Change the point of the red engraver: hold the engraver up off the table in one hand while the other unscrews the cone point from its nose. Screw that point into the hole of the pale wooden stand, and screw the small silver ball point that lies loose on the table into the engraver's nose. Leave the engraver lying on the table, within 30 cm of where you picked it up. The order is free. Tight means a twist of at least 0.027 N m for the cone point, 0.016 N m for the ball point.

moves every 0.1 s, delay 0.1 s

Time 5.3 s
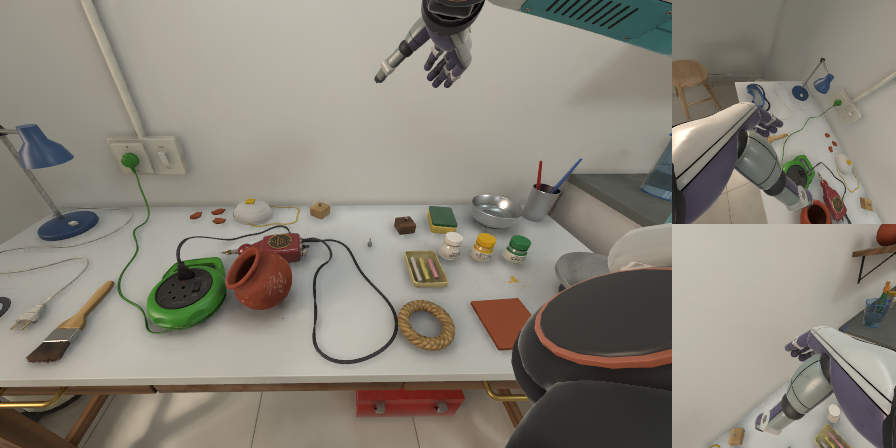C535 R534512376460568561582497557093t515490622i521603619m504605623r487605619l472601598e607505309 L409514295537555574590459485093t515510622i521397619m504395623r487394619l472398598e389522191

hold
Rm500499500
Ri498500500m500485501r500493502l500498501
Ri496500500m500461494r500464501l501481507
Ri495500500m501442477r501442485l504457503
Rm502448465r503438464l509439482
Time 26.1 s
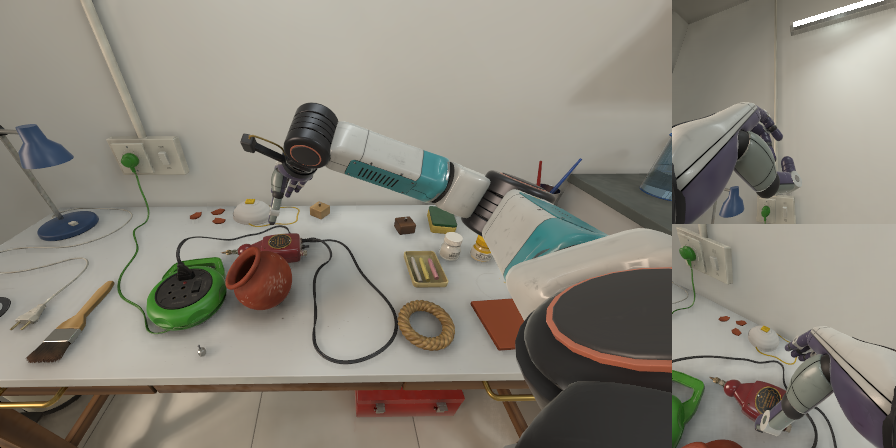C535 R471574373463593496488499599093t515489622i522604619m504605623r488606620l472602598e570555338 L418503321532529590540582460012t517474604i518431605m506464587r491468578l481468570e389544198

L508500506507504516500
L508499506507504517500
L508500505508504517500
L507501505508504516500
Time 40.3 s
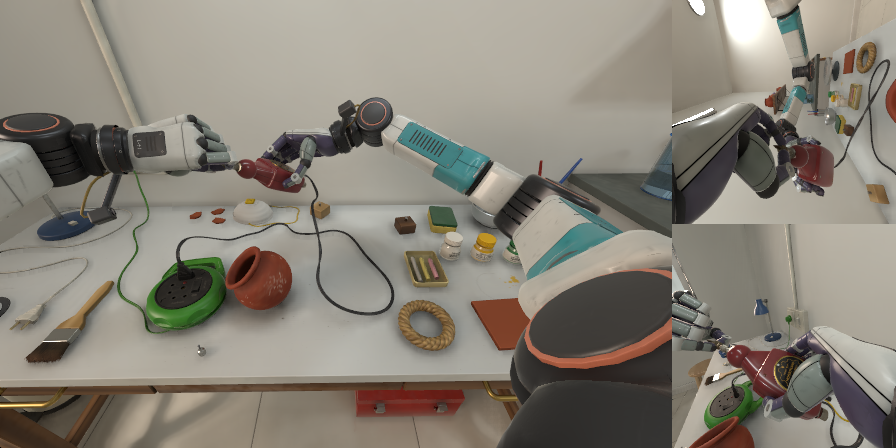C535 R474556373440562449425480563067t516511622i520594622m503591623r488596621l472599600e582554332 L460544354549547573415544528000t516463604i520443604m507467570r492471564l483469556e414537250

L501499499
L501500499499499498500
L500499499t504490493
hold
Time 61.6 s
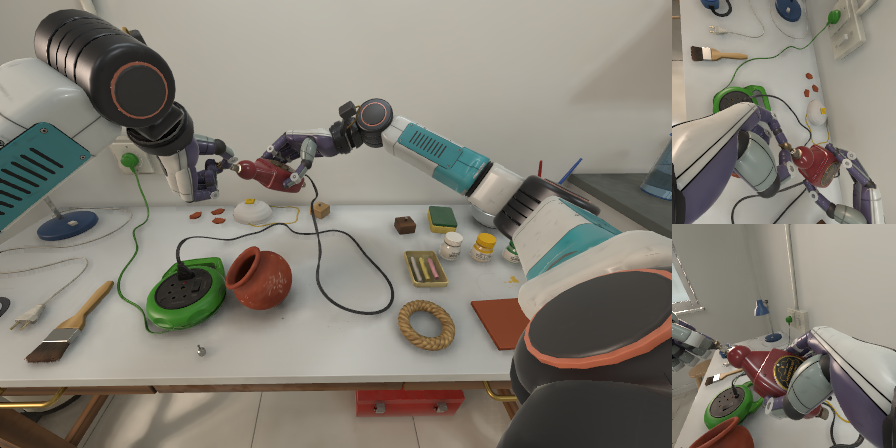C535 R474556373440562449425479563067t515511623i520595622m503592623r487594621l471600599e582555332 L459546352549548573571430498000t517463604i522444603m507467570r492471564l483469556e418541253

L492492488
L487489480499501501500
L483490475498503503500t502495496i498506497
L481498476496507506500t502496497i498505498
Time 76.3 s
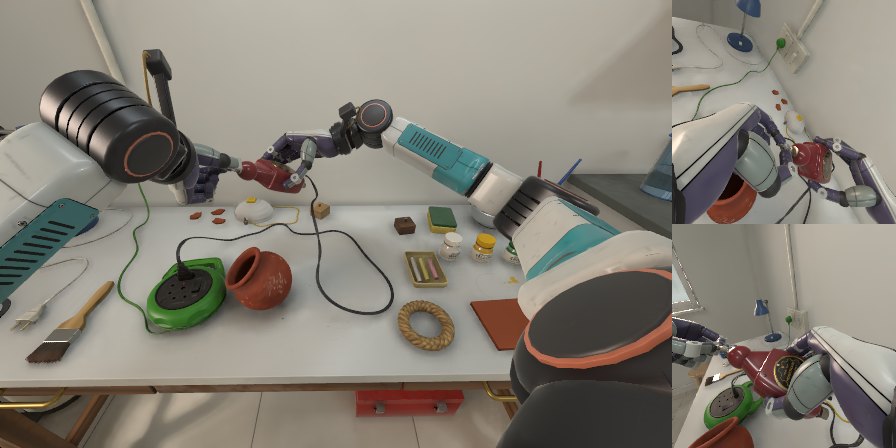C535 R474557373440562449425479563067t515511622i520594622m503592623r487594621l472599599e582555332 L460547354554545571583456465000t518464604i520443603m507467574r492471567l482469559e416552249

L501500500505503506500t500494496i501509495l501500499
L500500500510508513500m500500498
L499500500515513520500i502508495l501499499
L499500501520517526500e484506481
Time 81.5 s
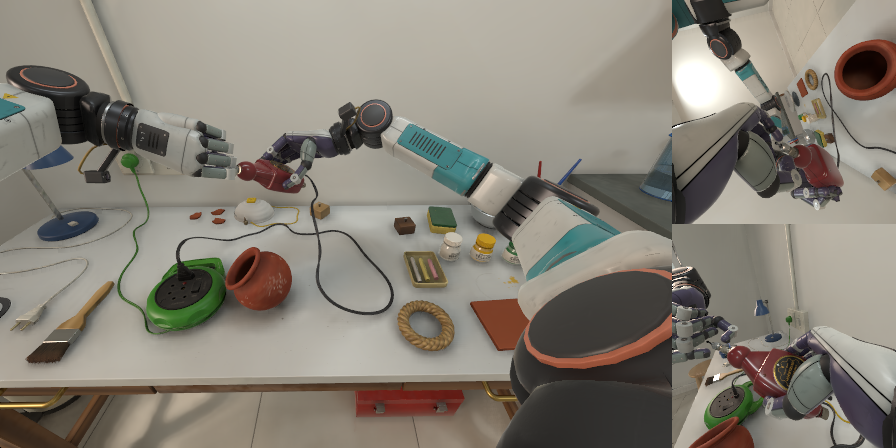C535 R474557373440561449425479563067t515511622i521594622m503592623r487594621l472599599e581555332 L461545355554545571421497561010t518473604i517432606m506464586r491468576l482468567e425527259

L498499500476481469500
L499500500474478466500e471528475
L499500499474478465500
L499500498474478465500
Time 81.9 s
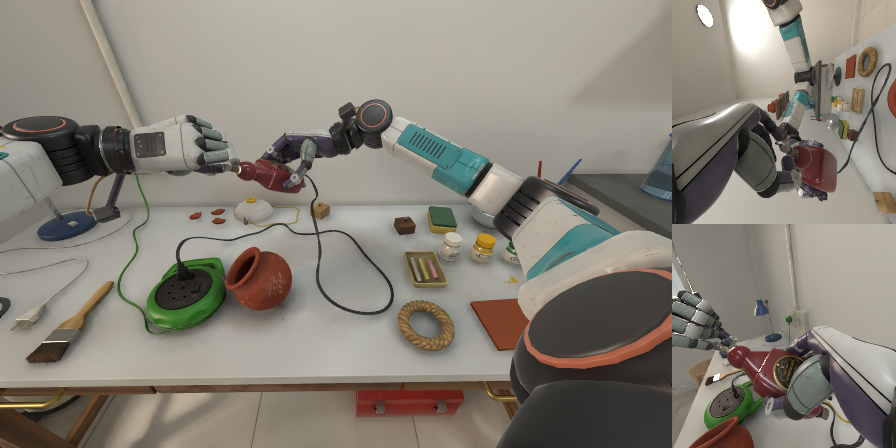C535 R474557373440561449425479563067t515511622i521594622m503592623r487594621l472599599e582555332 L460545355554546571418549530010t518473604i517432606m506464587r491469578l482468570e416537252

L499500499474478465500
L499500499474478465500
L499500498475479467500
L500501498480482473500
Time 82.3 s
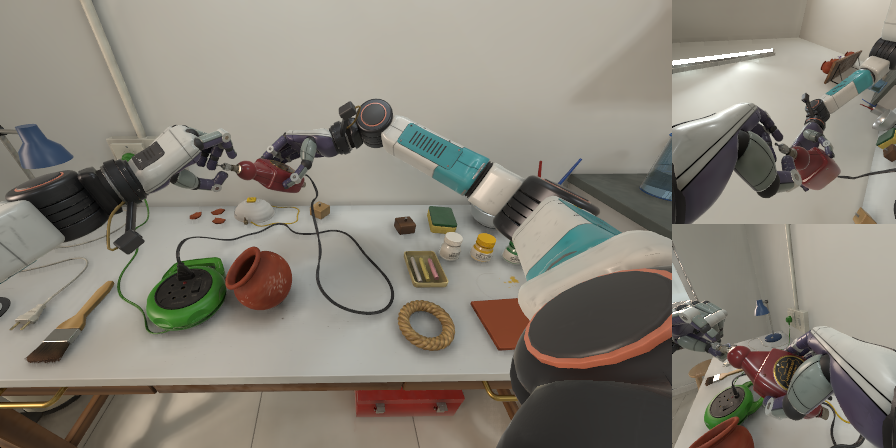C535 R474556373440562449425479563067t515511622i521594622m503592623r487594621l472599599e582555332 L460545355554545571455587479010t518473604i517432606m506464587r491469578l482468570e407548240

L500501498485487481500
L500500499492493490500
hold
hold
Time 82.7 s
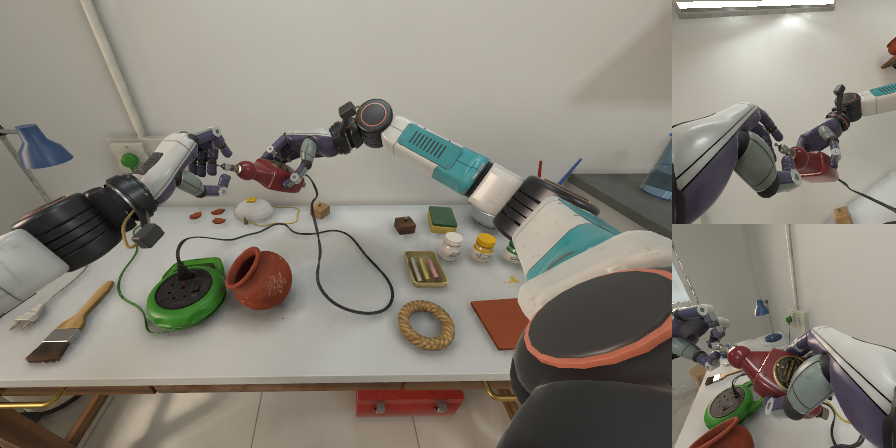C535 R474556373440562449425479563067t515511622i521594622m503592623r487594621l472599599e582555332 L459545355554545571489587453010t518473604i517432606m506464587r491469578l482468570e404553234

hold
hold
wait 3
L500499499500499501500
L500499499499498502500
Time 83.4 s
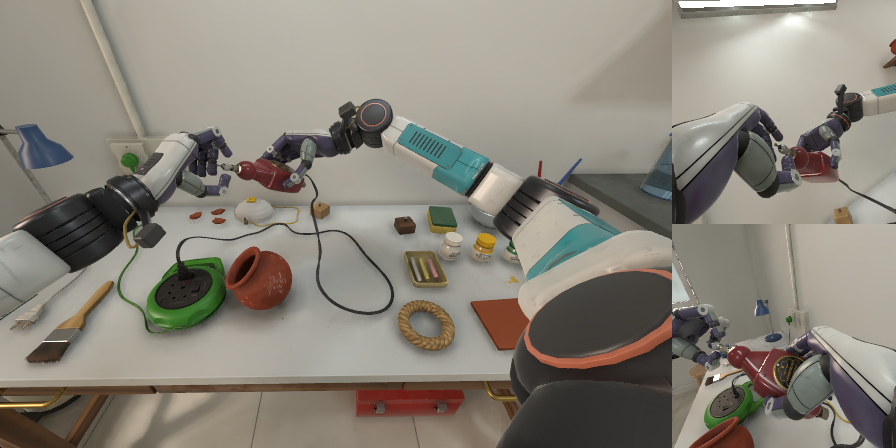C535 R474556373440562449425479563067t515511622i521594622m503592623r487594621l472599599e582555332 L459545355554545571489587453010t518473604i517432606m506464587r491469578l482468570e405554234

L499499499499497502500
L499499499500497502500
L499500500
hold
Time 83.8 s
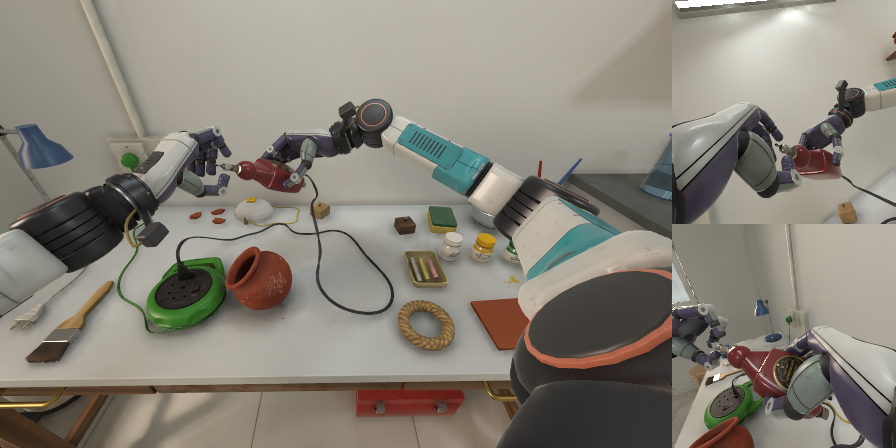C535 R474556373440562449425479563067t515511622i521594622m503592623r487594621l472599599e582555332 L459545355550547573488587452010t518473604i517432606m506464587r491469578l482468570e404553234

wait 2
Lt500496499i501504499
Lt500495500i501505499
Li501505499
Li500505499
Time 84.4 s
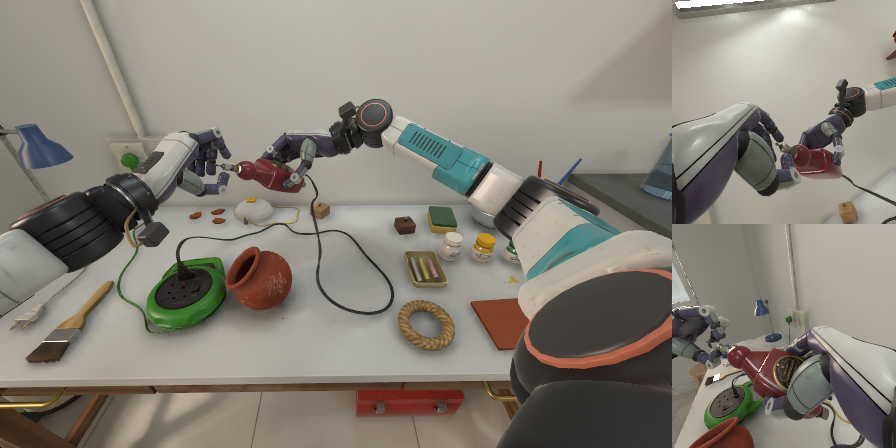C535 R474556373440562449425479563067t515511622i521594622m503592623r487594621l472599599e582555332 L459545355550547573488587452005t518469604i518435605m506464587r491469578l482468570e404553234

Li500505499
Lt500499499
Lt500498499i501504499
Lt500496500i501504499
Lt500496500i501504499
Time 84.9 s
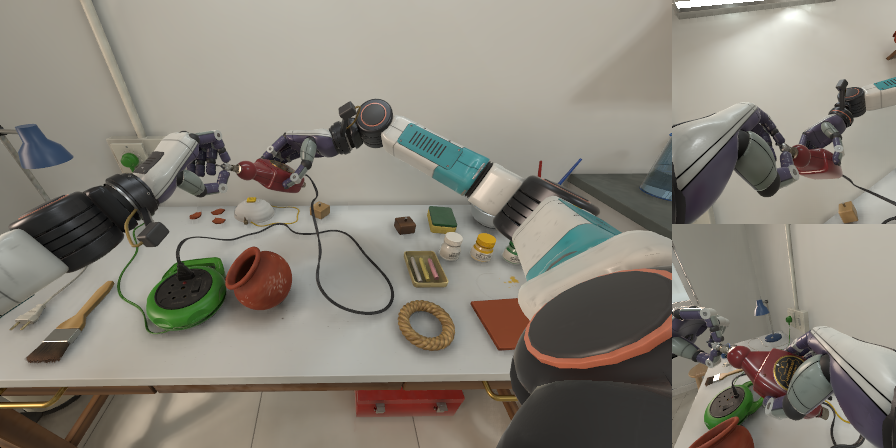C535 R474556373440562449425479563067t515511622i521594622m503592623r487594621l472599599e582555332 L459545355550547573488587452000t518467604i519441604m506464587r491469578l482468570e404553234

Lt500499500i500501500
Lt500497498i500504498m500501498r500501498l501500499
Rt503548482i500482502m501479497 Lt501493496i501507496m500502496r500501496l502501496
Lt501492495i502508495m500502496
Lt501491495i502509494m500502496r500501496l502501496
Lm500502496r500501496l501501496
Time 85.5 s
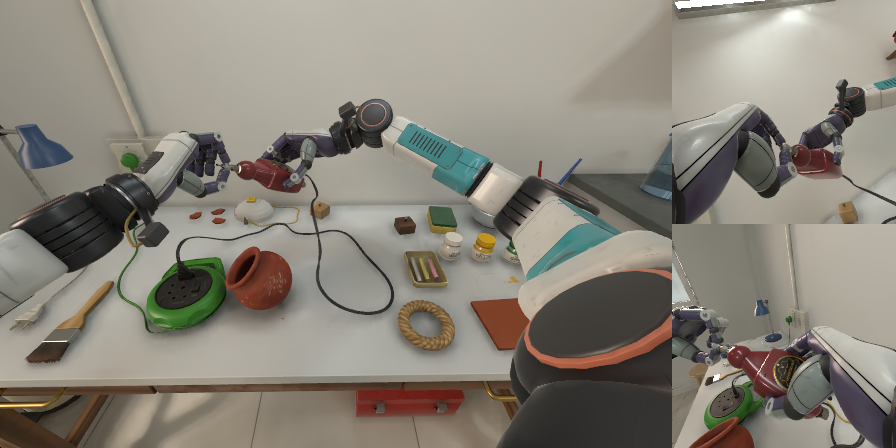C535 R474556373440561449425479563067t515511622i521594622m503592623r487594621l472599599e582555332 L459545355550547573488587452000t518464604i519443604m507466584r492470575l483469567e404553234

Lm500502496r500501496l501501496
Lm500501496r500501496l501501496
L501499499502503504500m500501496r500501496l501500497
L501499499507507511500i502509495m500501496r500501496l501500497
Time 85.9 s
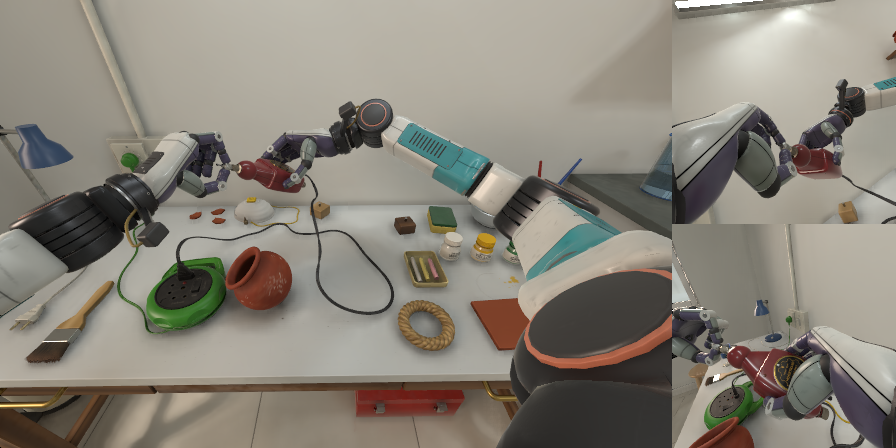C535 R474556373440561449425479563067t515511622i521594622m503592623r487594621l472599599e582555332 L459545355550548573488587452000t518463604i519443604m507468579r492471571l484470562e404553234

L501498500514513519500m500501496r500501496
L501497500520519528500
L502497500523522533500m500500497r500500496l500499499
L502498499524522534500
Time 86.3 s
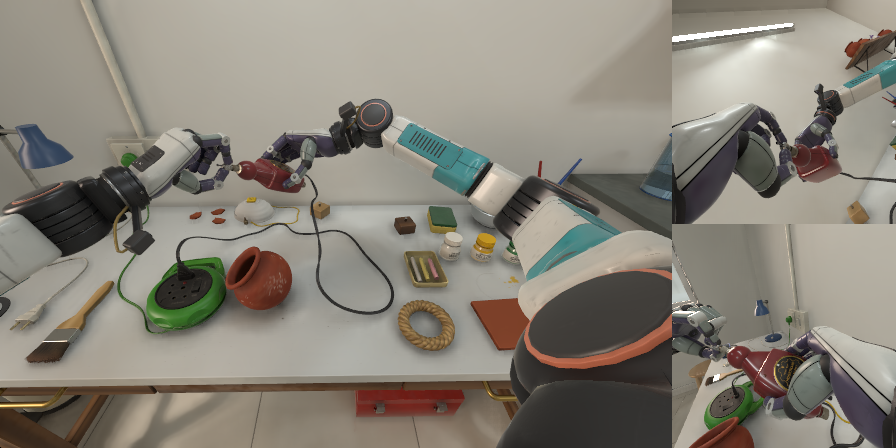C535 R474556373440561449425479563067t515511622i521594622m503592623r487594621l472599599e582555332 L459545355550548573456586474000t518463604i522443604m507469575r492472568l484470559e405547238

L502498499524522534500
L502498499523523535500i499510494m500499498r500500497l500499500
L503498499523523535500
L503499499523523535500
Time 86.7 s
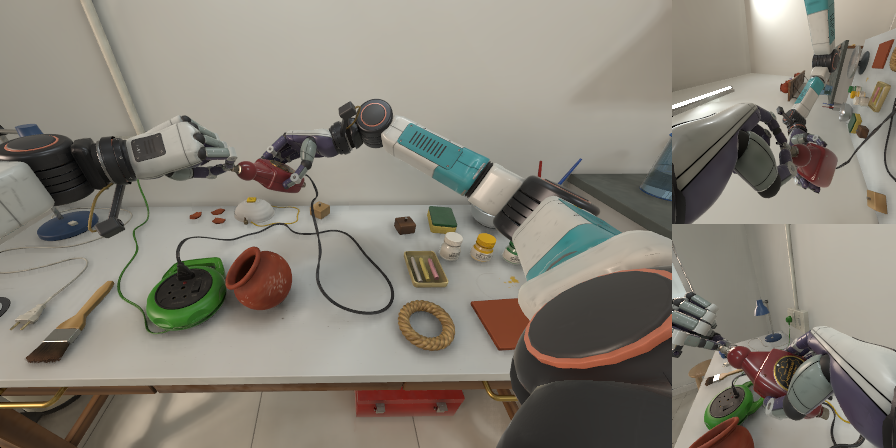C535 R474556373440562449425479563067t515511622i521594622m503592623r487594621l472599599e582555332 L460545355549547573417552522000t518463604i521443604m507468572r492472566l483469557e413537249

L502499498523523535500i502509494m500500498r500499498
L502499498524522535500
L502499498524522534500
L501499498523522535500
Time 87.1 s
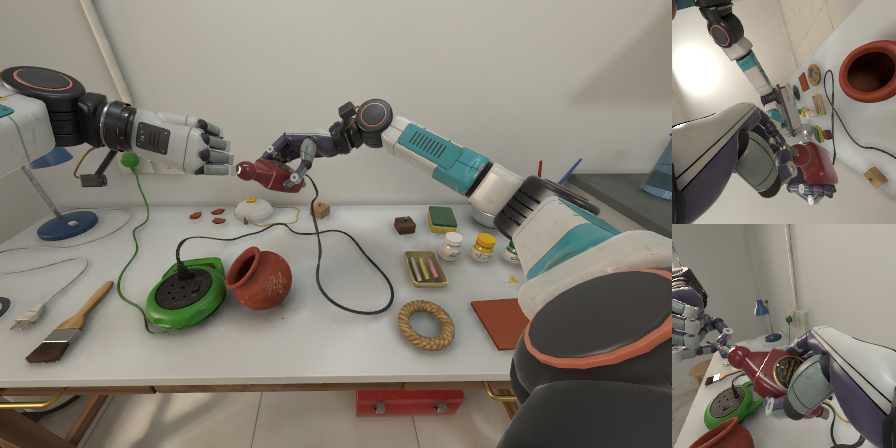C535 R474556373440562449425479563067t515511622i521594622m503592623r487594621l472599599e582555332 L460545355549547573420491560000t518463604i519443604m507468570r492471564l483469557e423525257

L502499499523522535500
L501500498523523535500e502472495
L500500498523523534500
L500500498524522534500
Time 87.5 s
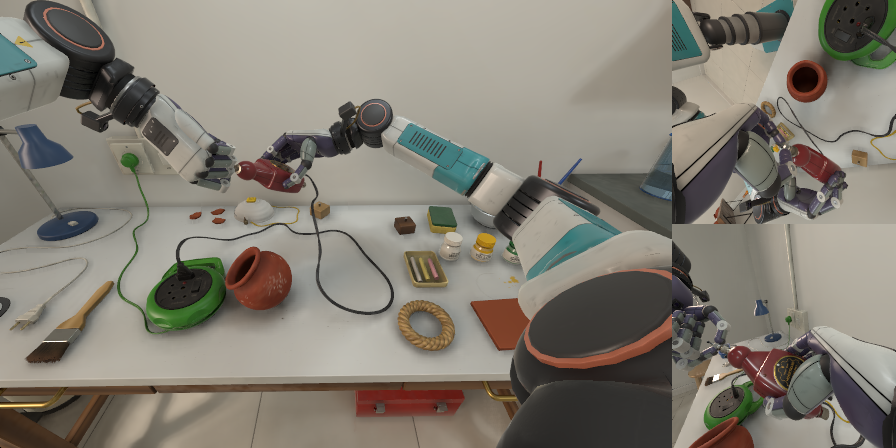C535 R474556373440561449425479563067t515511622i520594622m503592623r487594621l472599599e582555332 L461545354549548573464435567000t518463604i519443604m507468570r492471564l483469557e426513257

L500501498524522534500e489483485
L500501498523522534500
L500500499523522534500
L500500499524522535500
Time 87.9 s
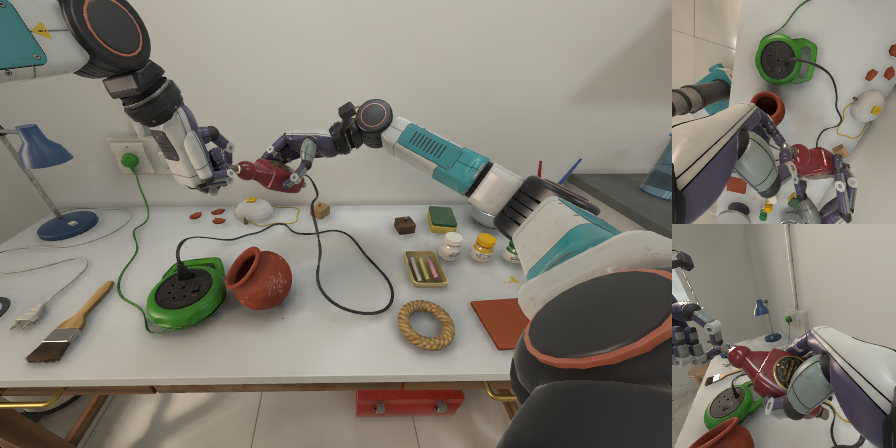C535 R474556373440561449425480563067t515511622i520595622m503592623r487594621l472599599e582555332 L461546354550547573525412540000t518463604i519442604m507468570r492471564l483469557e422505251

L499500499524522535500
L498500499524522534500
L499500500521520530500
L500499500516515523500
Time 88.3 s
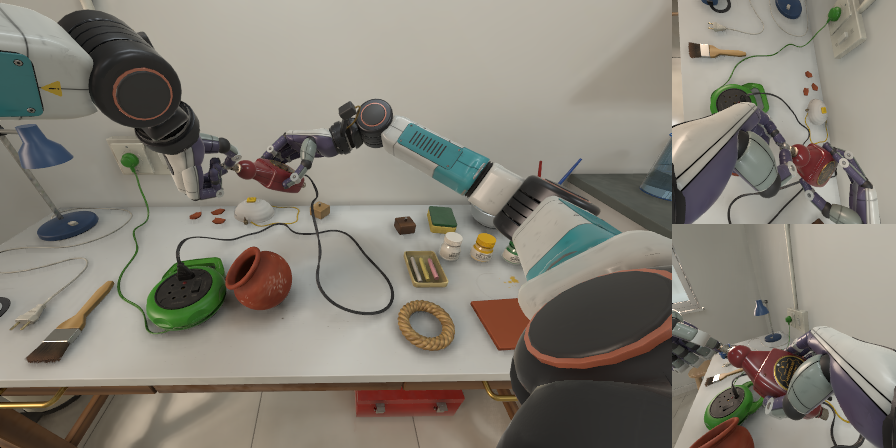C535 R474556373440561449425480563067t515511622i520595622m503592623r487594621l472599599e582555332 L460546354550547573574433492000t518463604i519442604m507468570r492471564l483469557e420496245

L500499500510509515500
L500499499504504506500
hold
hold
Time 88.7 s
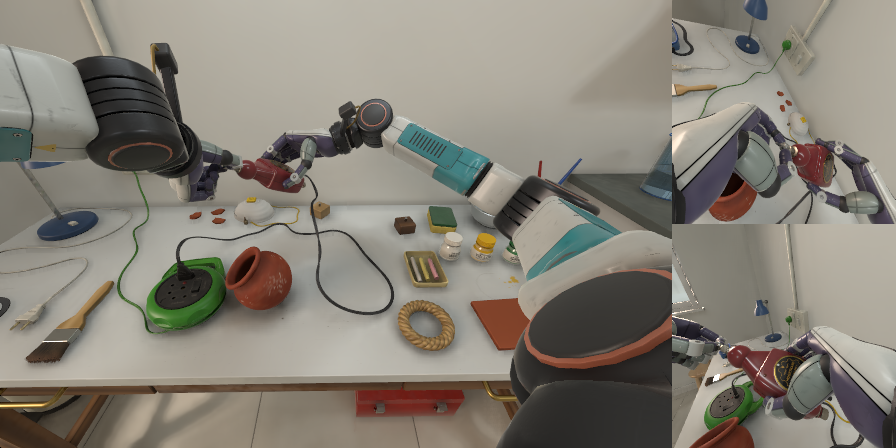C535 R474556373440561449425479563067t515511622i520594622m503592623r487594621l472599599e582555332 L460546354550547573585456470000t518463604i519443604m507468570r492471564l483469557e419494243

hold
Lt500496498i501505498r500500499
Lt501500500i499500500r500499500l499500500
Lt500501500i500499500r499500500l499500500
Lr499500500l501500500
Lt500501500i500500499r500501500l501500500
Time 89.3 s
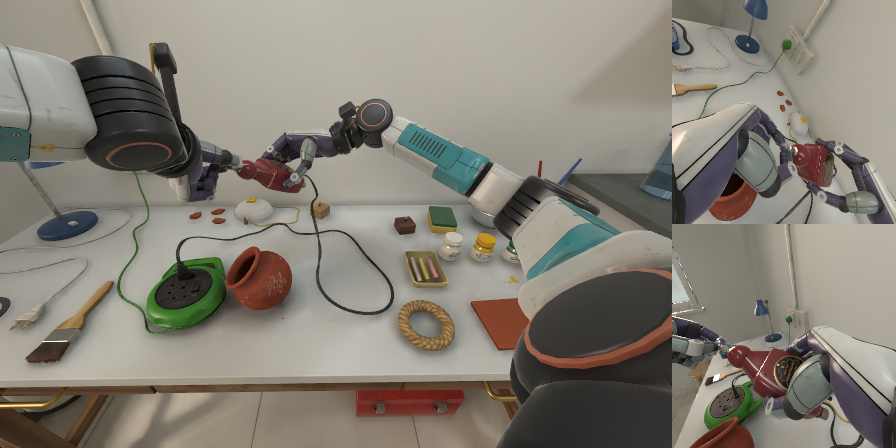C535 R474556373440561449425479563067t515511622i520594622m503592623r487594621l472599599e582555332 L460546354550547573585455471000t518464604i519441604m507468570r492471564l482469557e419494243

Lt500502500i500499500
Lt500506500i499495501m500500501l500500501
Lt499510499i498490501m500500503r500500503l500501505
Lt500507500i499492501m500498510r499498510l500500509
Lt500503500m500499508l500499510
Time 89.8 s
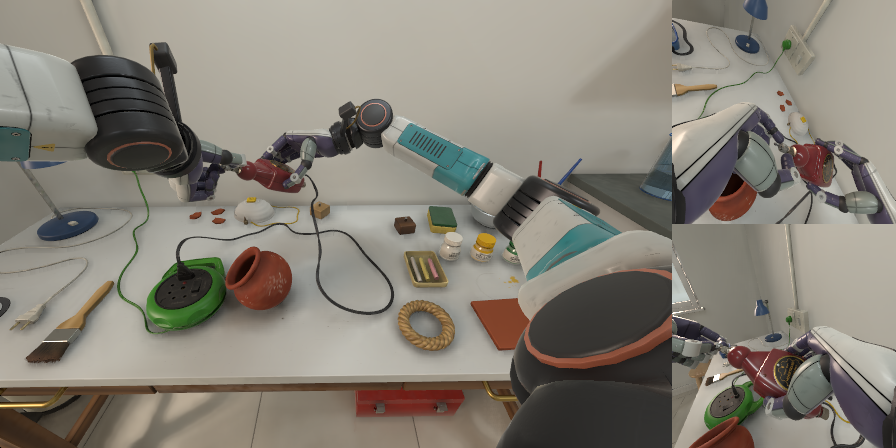C535 R474556373440561449425479563067t515511622i520594622m503592623r487594621l472599599e582555332 L460546354550547573585455471006t518472604i518434605m507468571r492471566l482469559e419494243

Li500499500m500498511l500499506
Li500501500m499497508r500499503l500498504
L500499499498498497500m500499504r500499503l500499502
L500499499494494491500m500499503l500499502
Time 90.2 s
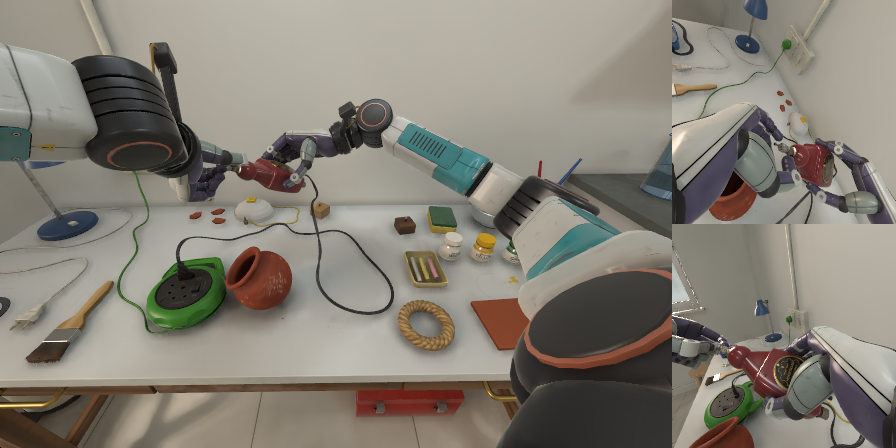C535 R474556373440562449425479563067t515511622i520594622m503592623r487594621l472599599e582555332 L460546354550547573584455471010t518473604i518432605m506465584r492469575l482468567e419494243

L501499500488489484500m500499503l500500502
L501499500483484476500l500500503
L501498499480481472500
Rt502547482 L501499499479481471500
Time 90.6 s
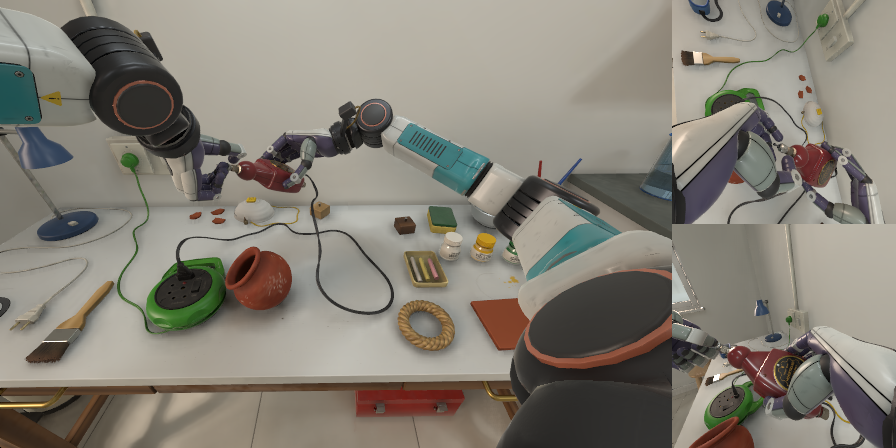C535 R474556373440562449425479563067t515511622i520594622m503592623r487594621l472599599e581555332 L460546354549547573570429498010t518473604i518432605m506464586r492468578l482468569e420496245

L502498499482484474500
L501499499486488480500
L501499499491492488500
hold
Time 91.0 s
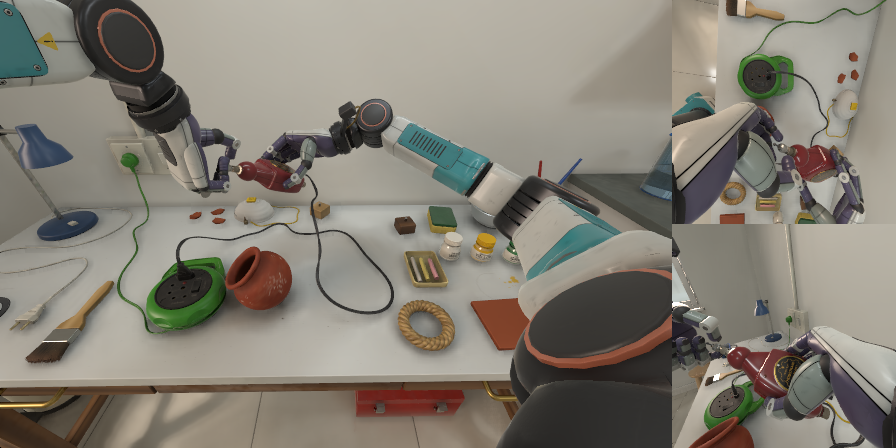C535 R474556373440562449425479563067t514511622i520594622m503592623r487594621l472599599e582555332 L461546354550548572539413531010t518473604i518432605m506464587r492468578l482468570e422502250

L500499499500499499500
hold
hold
hold
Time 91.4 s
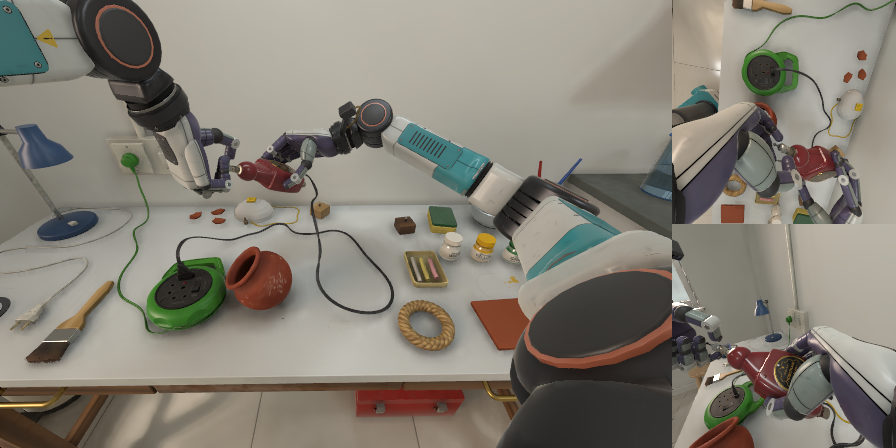C535 R474556373440562449425479563067t514511622i520594622m503592623r487594621l472599599e582555332 L461546354550547573536412533010t518473604i518432605m506464587r492468578l482468570e422503250

hold
Rt504548482 L500499499499500499500
L500499500496496494500
L501499500491492488500
L501498500486487480500
L501498500482483474500
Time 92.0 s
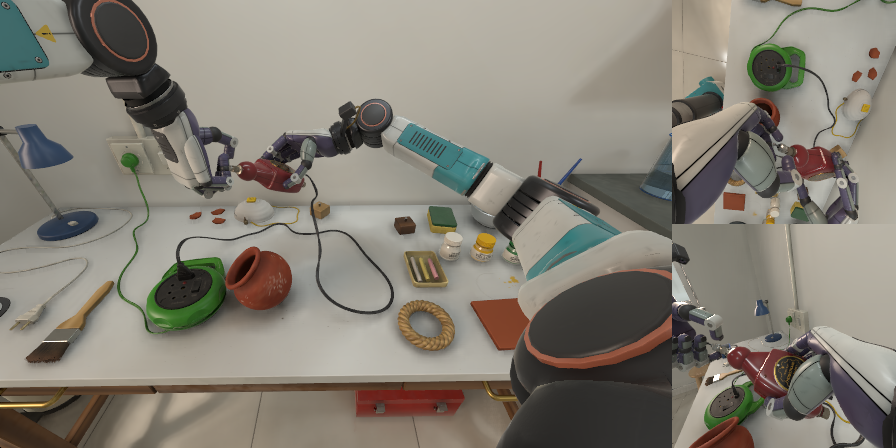C535 R474556373440562449425479563067t514511622i520594622m503592623r487594621l472599599e582555332 L461546354550548572525412541010t518473604i518432605m506464587r492468578l482468570e423505252

L500498500481482472500
L501499500482482473500
L500499499485486478500
Rt505548482 L500499499489490484500
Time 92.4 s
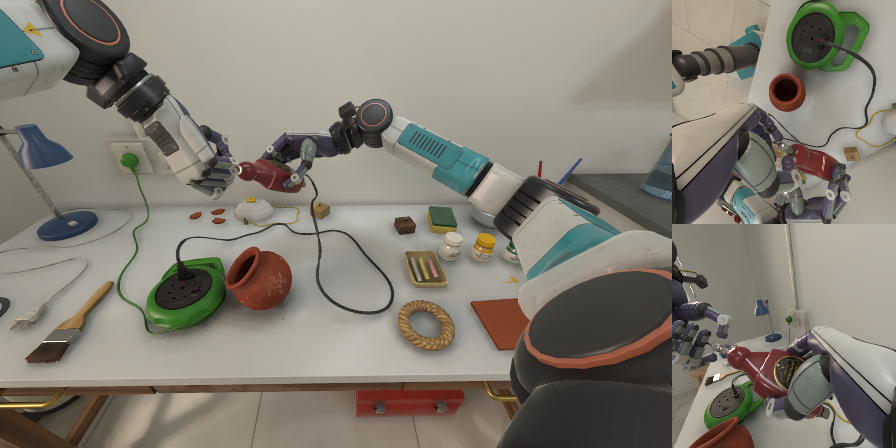C535 R474556373440562449425479563067t514511622i520594622m503592623r487594621l472599599e582555332 L461545354550547573477426564010t518473604i518432605m506464587r492468578l482468570e425512256

L500499500494494491500
hold
hold
Lt499498500i500502500
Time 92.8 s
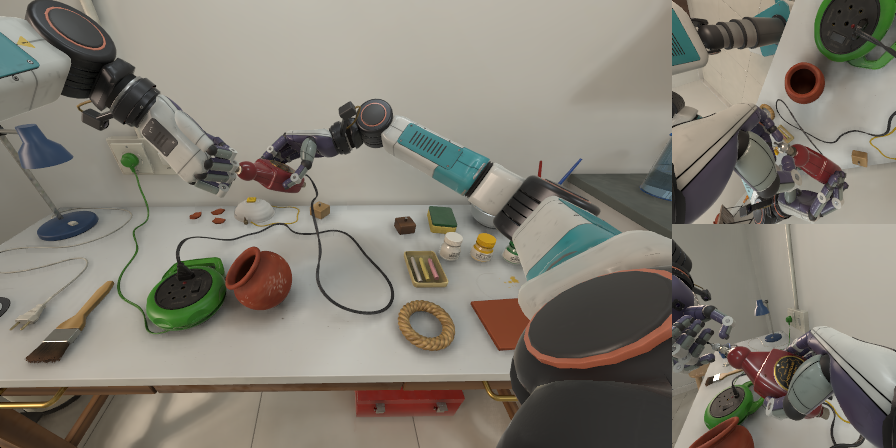C535 R474556373440562449425479563067t515511622i520594622m503592623r487594621l472599599e582555332 L461545354550547573460439568010t518473604i518432605m506464587r492468578l482468570e426516258

L500499499t500495500i501505499
hold
Lt500496500i501505499
Li501505499
hold
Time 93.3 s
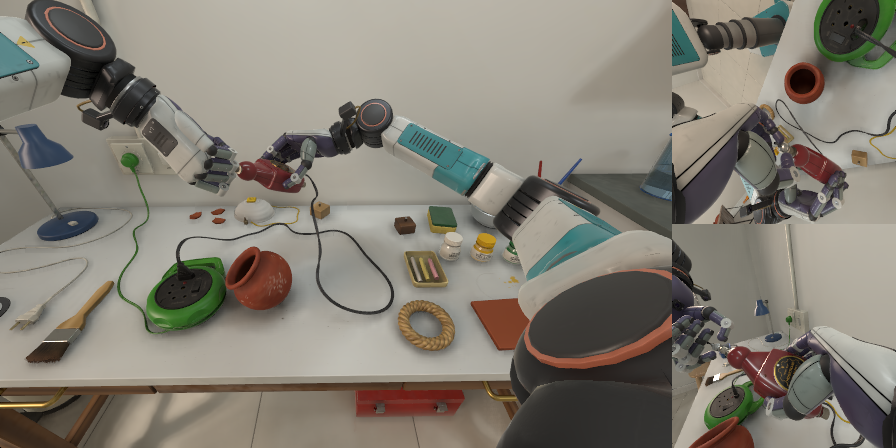C535 R474556373440562449425479563067t515511622i520594622m503592623r487594621l472599599e582555332 L461545354550547573460438568003t518468604i519437605m506464587r492468578l482468570e426516258

Lt500498500i500504499
Lt500497500i499500500
Lt500497500
Lt500496499
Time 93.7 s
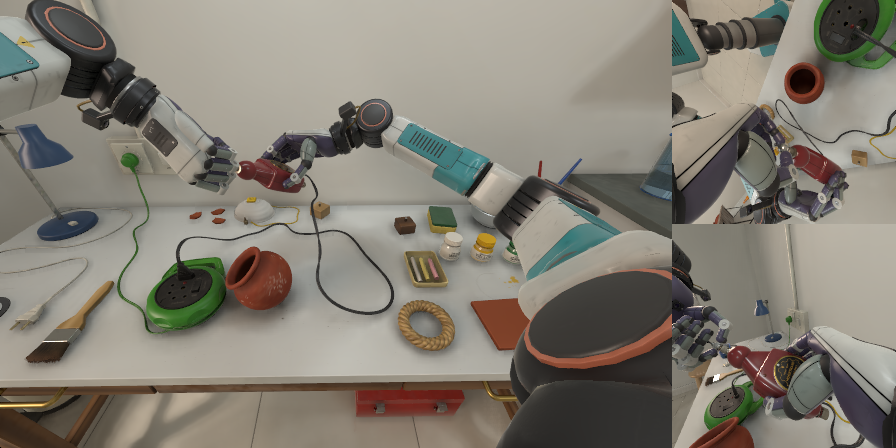C535 R474556373440561449425479563067t515511622i520594622m503592623r487594621l472599599e582555332 L461545354550547573460438568000t518466604i519441604m506464587r492468578l482468570e426516258

Lt500499499i500503499
L501499499t501496497i502507496m500501497r500501497l501500498
Lt501492494i502512493m500502496r500501496l501501496
Lt501489494m500502496l502501496
Lt501488494i502511494m500502496r500501496l502501496
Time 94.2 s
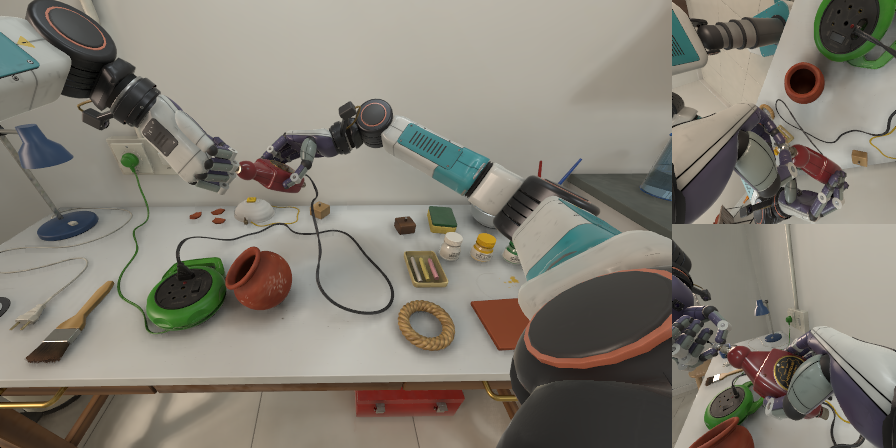C535 R474556373440561449425479563067t515511622i520594622m503592623r487594621l472599599e582555332 L461545354550547573460438568000t518464603i519442603m506465584r492469575l482468567e426516258

Lm500502496r500501496l502500496
Lm500501496r500501496l501501496
Li500511493m500501496r500501496l501501496
L500499499t502490494i498509494m500501496r500501496l500501496
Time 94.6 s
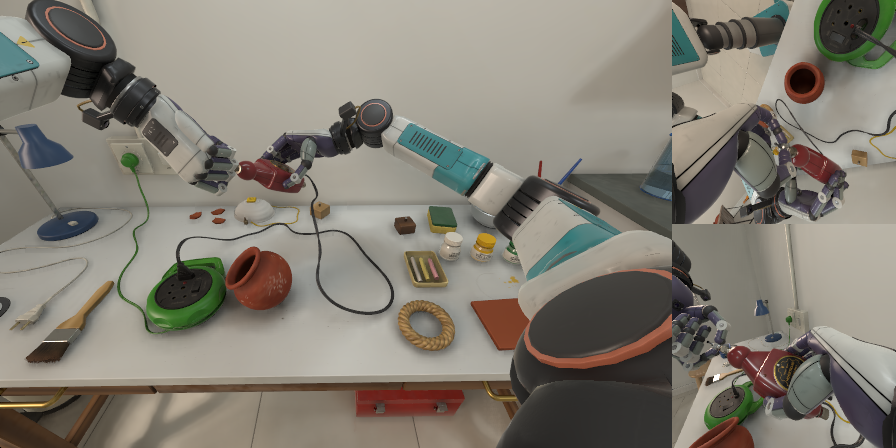C535 R474556373440561449425479563067t515511622i520594622m503592623r487594621l472599599e582555332 L461545354550547573460438568000t517463604i523443604m506467580r492470572l484469563e426516258

L500499499501501502500t502495497i498505497m500501496r500501496
L500499499505505508500i501505497m501501496r500501496l500500498
L501499499511510515500m500501496r500501496l500499498
L500500498517516525500m500500497r500500496
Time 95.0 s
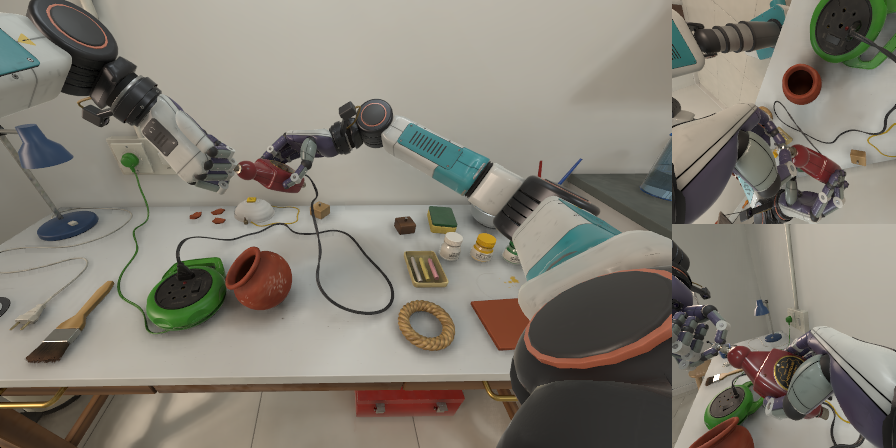C535 R474556373440561449425479563067t515511622i520594622m503592623r487594621l472599599e582555332 L461545354550547573465434567000t518463604i519442604m507468575r492471568l483470559e426514257

L500500498522521532500
L500500499524523535500t501494497i501507496m500499498r500500497
L500500499525523535500t501493496i502508495m500499498r500500497e493474485
L500500499525523535500t501492495i502509494m500499498
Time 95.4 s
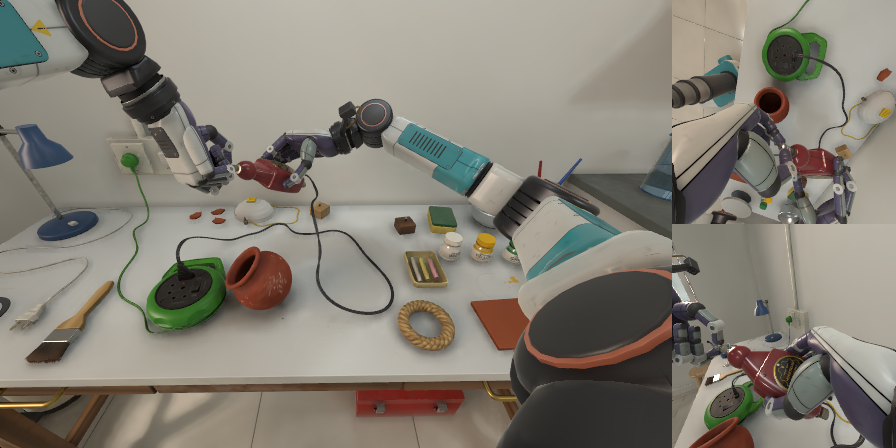C535 R474556373440561449425479563067t515511622i520594622m503592623r487594621l472599599e582555332 L461546354550548573518413545000t518463604i519442604m507468572r492472565l483469557e423507253

L500500498524523535500t501490495i502510494
L499500499524522535500t501489494i501511493
L499499500524522534500
L500499499519518528500i501511493
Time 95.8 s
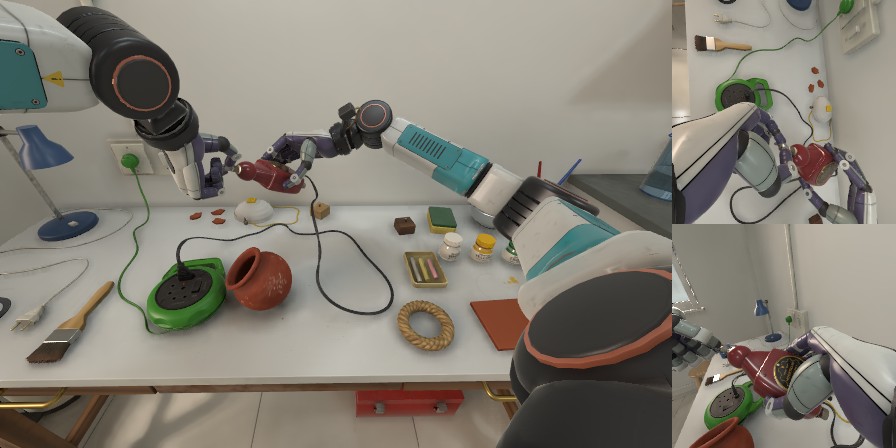C535 R474557373440561449425479563067t515511622i520594622m503592623r487594621l472599599e582555332 L460546354550547573571429498000t519463604i521442603m507467570r492472564l483469557e421497246

L500499499514513520500
L500499500508507510500t501490494i500509494
Lt500494496i501506497l501500500
Lt500495497i501504498
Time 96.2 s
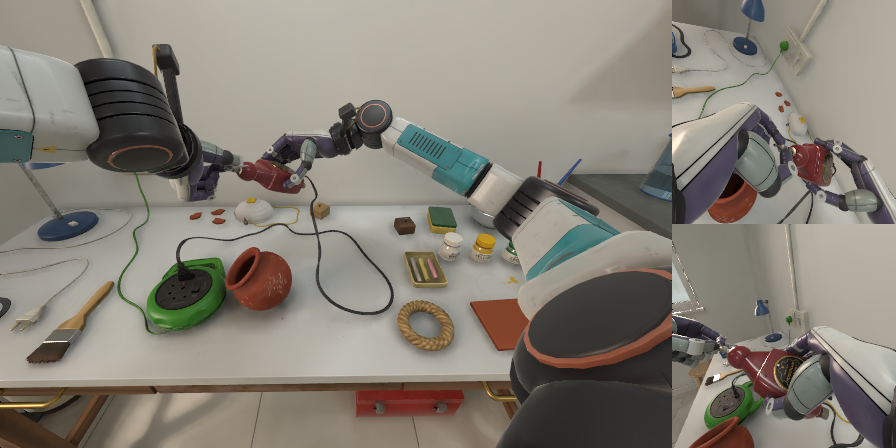C535 R474557373440561449425479563067t515511622i520594622m503592623r487594621l472599599e582555332 L460546354550547572585458468000t519463604i519443603m507467570r492472564l483469557e420493243

hold
Li501505497
hold
L500500499
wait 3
Lt500498499i501503499r500500499
Lt500500501i500501500r500499500
Lt500501500i500499500r499500500
Lr499500500
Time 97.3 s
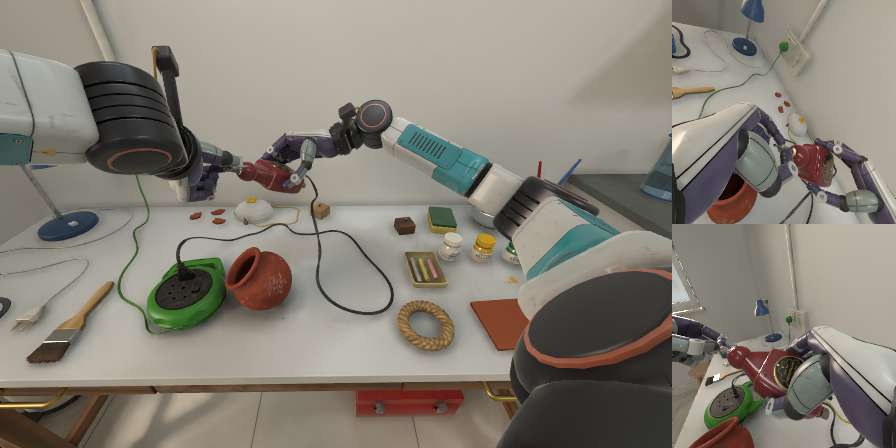C535 R474557373440562449425479563067t515511622i521594622m503592623r487594621l472599599e582555332 L460547354550547573585458469000t519464605i519441604m507467570r492471564l483469556e420494243

Lt500501499i500499500r500500499
Lt500502500i500499500r500500499
Lt500506500i499495501m500500501r501500500l500500501
Lt499508500i498490501m500498505r500500505l499500505
Lt499506500i499493501m500498511r499499509l500501507
Lt499503500m500499507l500499507
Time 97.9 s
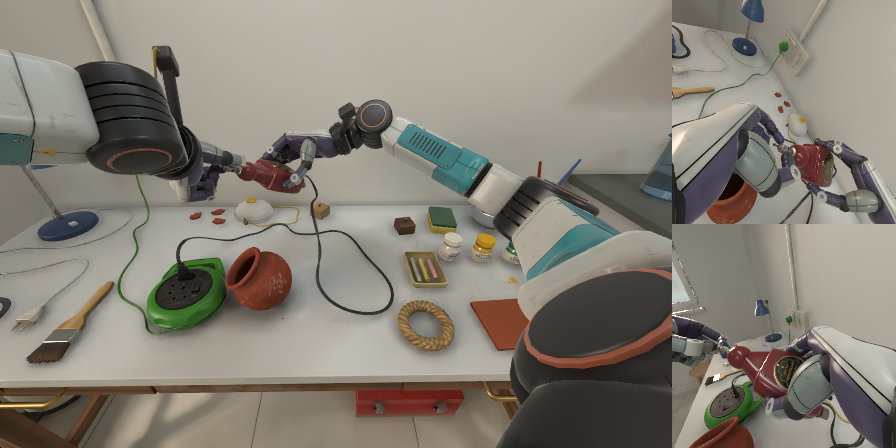C535 R474557373440562449425479563067t515511622i521594622m503592623r487594621l472599599e582555332 L460547354550547572585458469003t519470604i518436605m507467571r493472565l483469557e420494243

Lm499498510r499498508l500499507
Lr500499503l500499503
L500499499498498498500m500499506r500499503l500500502
L500499499495495494500m500499503r500499503l500499505
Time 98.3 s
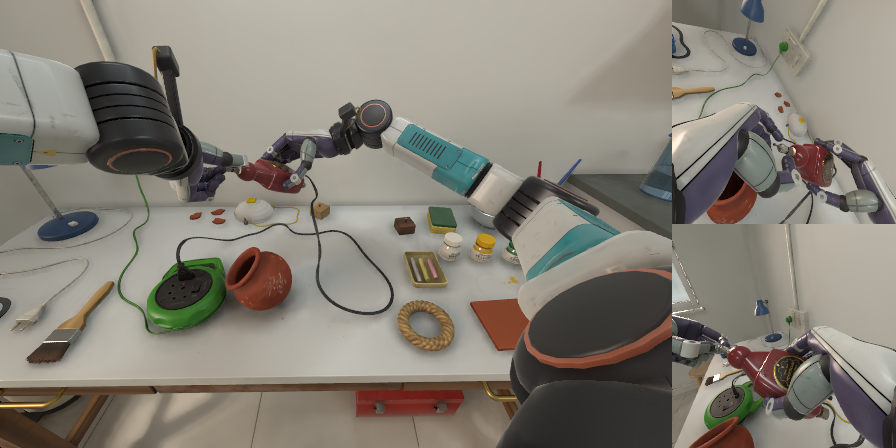C535 R474557373440562449425479563067t515511622i521594622m503592623r487594621l472599599e582555332 L460547354550547572585458469009t518473604i518432605m506465583r492470575l482469566e420494243

L501499499494494491500m500499503
L501499499493494490500
L500499499494495492500
hold
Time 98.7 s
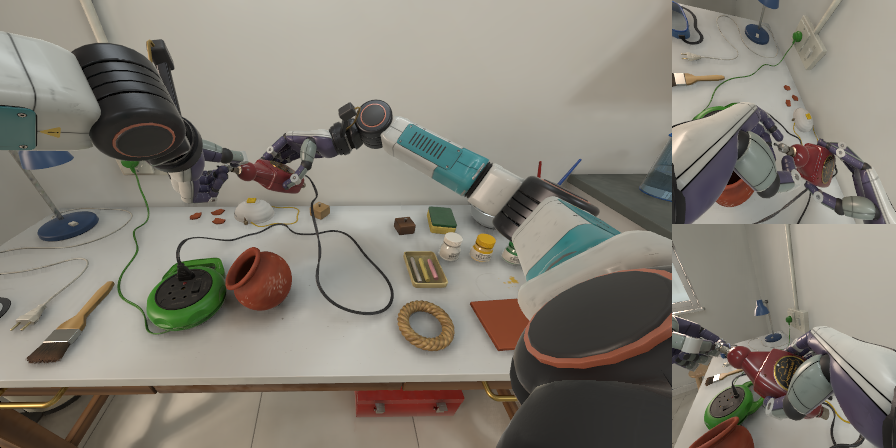C535 R474557373440562449425479563067t515511622i521594622m503592623r487594621l472599599e582555332 L460547354550548572581445480010t518473604i518432606m506464586r492469578l482468570e420494244

L500499500500499499500
hold
hold
L501499498
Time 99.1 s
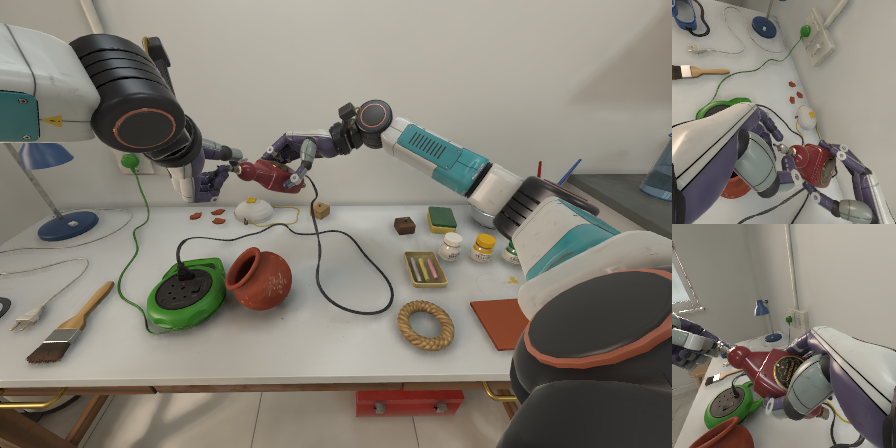C535 R474557373440562449425479563067t515511622i521594622m503592623r487594621l472599599e582555332 L460547354550547573580442483010t518473604i518432606m506464587r492469579l482468570e420495244

hold
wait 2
Lt499496500i500504499
Lt499495500i500505499
Lt500495500
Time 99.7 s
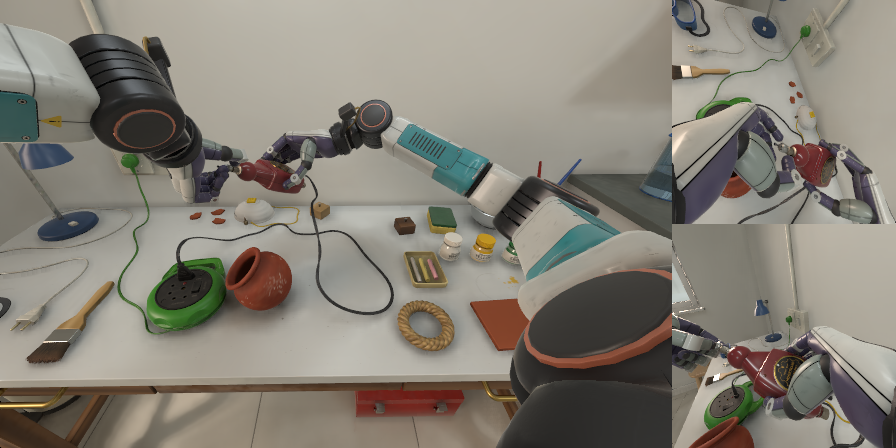C535 R474557373440562449425479563067t515511622i521594622m503592623r487594621l472599599e582555332 L460547354550547573580442483009t518472604i518432605m506464587r492469579l482468570e420495244

Rt505548482i499481502r500495501 Li501505499
Li500505499
Lt500499500i501505499
Lt500498500i501504499
